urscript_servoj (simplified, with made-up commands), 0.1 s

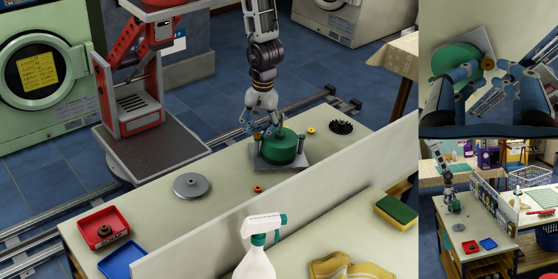R joints 2 62 99 0 20 138, 734 -16 98, 0 0 -100, -76 -64 0, 31, tips 18 -24 147, 18 23 147, -18 13 143, -18 -12 143. Torso joints 565. Base. Camera 1548 -766 911, -65 45 -61, 57 82 0
servoj([0.0294, 1.0755, 1.7249, 0.0031, 0.3413, 2.4094])
rq_move(192)
set_thumb([0.018, -0.024, 0.147])
set_index([0.018, 0.023, 0.147])
set_middle([-0.018, 0.013, 0.143])
set_ring([-0.018, -0.012, 0.143])
set_torso([0.565])
set_base([0.000, 0.000, 0.0000])

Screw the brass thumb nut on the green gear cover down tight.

rq_move(194)
set_thumb([0.018, -0.023, 0.147])
set_middle([-0.018, 0.021, 0.146])
set_ring([-0.018, -0.022, 0.146])
